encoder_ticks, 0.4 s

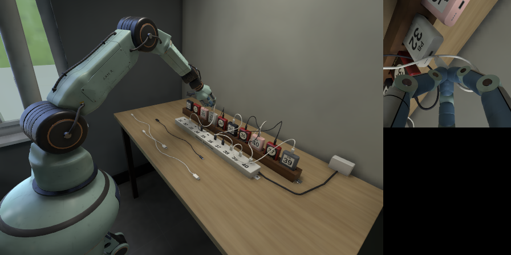R joints -19 44 78 -48 20 56, 728 189 167, 66 -2 -75, 75 5 66, 0, tips 0 -7 147, 6 4 147, -6 3 147. Torso joints 314. Base. Camera 25 -559 556, 53 70 -48, 81 -59 3
1834,2548,2941,1507,2272,2691,0,0,-7,147,6,4,147,-6,3,147,314,0,0,2048

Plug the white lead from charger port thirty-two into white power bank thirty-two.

1841,2564,2923,1520,2270,2673,0,0,0,144,-2,0,142,3,-2,142,314,0,0,2048
